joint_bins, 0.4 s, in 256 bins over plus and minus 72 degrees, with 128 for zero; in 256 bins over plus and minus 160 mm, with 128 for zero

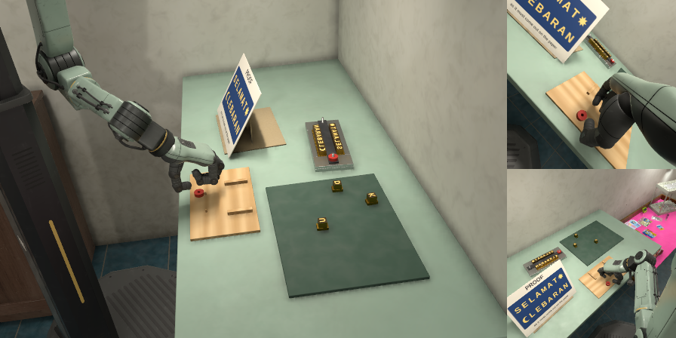R joints 89 -21 112 35 -79 -73, 209 -252 39, 0 0 -100, 95 -32 0, 20, tips 22 29 129, 23 84 130, 8 53 89, -13 49 79. Torso joints 760. Base. Camera -279 -1134 757, 50 66 -56, 76 -64 -8

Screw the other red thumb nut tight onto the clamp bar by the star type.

127 127 127 128 130 128 44 128 128 128 128 128 128 128 128 128 128 128 128 128 128 128 128
